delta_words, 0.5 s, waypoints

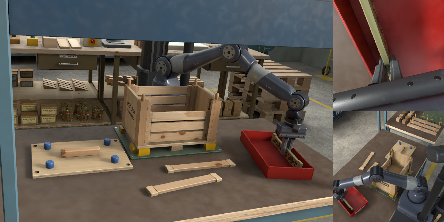R 560 607 1322, 0 100 0, -100 0 -9, 11. Base. Camera 635, 3 34 94, 99 -10 0

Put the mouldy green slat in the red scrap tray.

R down 9 tipaway 0 close 11 B500500500
